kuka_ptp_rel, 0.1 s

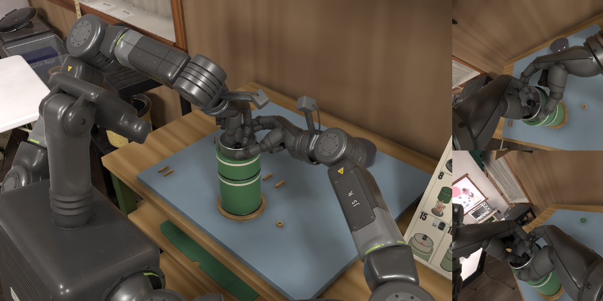R joints 107 48 -78 104 -38 45 -150, 446 -9 197, -58 72 -38, 78 62 -1, 71, tips 15 5 124, 24 91 125, 6 90 125, -10 43 56, -22 42 51. L joints 147 12 -93 102 99 -102 108, 436 1 193, 0 0 -100, -91 -41 0, 3, tips 5 -36 125, 25 -63 126, 7 -45 69, -10 -41 62, -21 -41 56. Torso joints 150. Base. Camera -84 -587 745, 52 62 -59, 74 -67 -6

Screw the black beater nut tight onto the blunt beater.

R: GRIP(56.2)
L: GRIP(9.0)
L: SET_thumb({thumb_x 2.5, thumb_y -0.8, thumb_z -0.4})
L: SET_index({index_x -2.3, index_y 0.5, index_z -0.5})
